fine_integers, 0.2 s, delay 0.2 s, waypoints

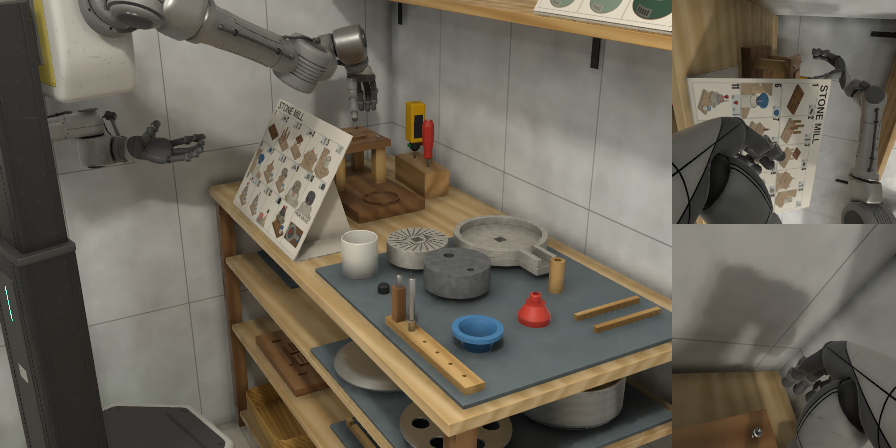R 811 -1 1000, 0 -1 -100, 85 53 0, 101, tips 9 -8 134, 24 109 135, 7 110 135, -11 107 131. L 295 63 1035, 20 -85 50, -84 11 53, 104, tips 9 10 133, 25 -112 135, 6 -113 135, -11 -113 131. Base. Camera -582 -1577 1520, 59 72 -37, 76 -65 -3
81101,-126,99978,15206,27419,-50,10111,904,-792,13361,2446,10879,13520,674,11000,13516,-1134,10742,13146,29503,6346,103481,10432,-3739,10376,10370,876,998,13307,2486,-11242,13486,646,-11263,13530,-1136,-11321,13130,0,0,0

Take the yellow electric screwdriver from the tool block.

82257,-2755,101020,14058,27138,-244,8249,1108,276,13360,2447,9718,13515,674,9890,13515,-1147,9822,13137,29518,6296,103481,10410,-3741,10382,10370,877,991,13309,2492,-11246,13485,646,-11257,13531,-1139,-11320,13130,2,2,-5
